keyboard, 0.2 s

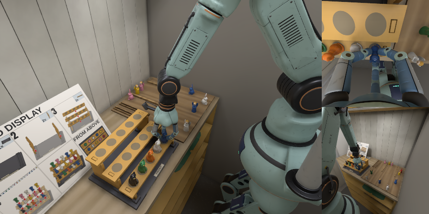R 12 556 517, -5 100 1, 84 3 53, 17, tips 0 -17 146, 14 7 146, -14 8 146. Base. Camera 643, 0 62 78, 100 0 0

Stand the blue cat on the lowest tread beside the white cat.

> z15 thumb 0 -4 0 index 5 4 0 middle -4 2 0
